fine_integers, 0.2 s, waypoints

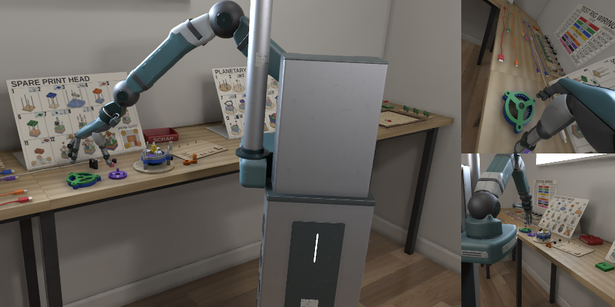R 99 653 67, 0 0 -100, 8 100 0, 96, tips 15 -10 124, 23 99 126, 7 103 125. Base. Camera -1191 221 558, 94 1 -33, 2 -100 4
9859,65267,6680,1266,31379,-64,9600,1542,-985,12377,2339,9928,12630,681,10321,12495,0,0,0

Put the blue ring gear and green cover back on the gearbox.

8243,67202,5153,855,31392,-69,9600,1548,-985,12400,2368,10356,12473,676,10340,12494,-4,0,4
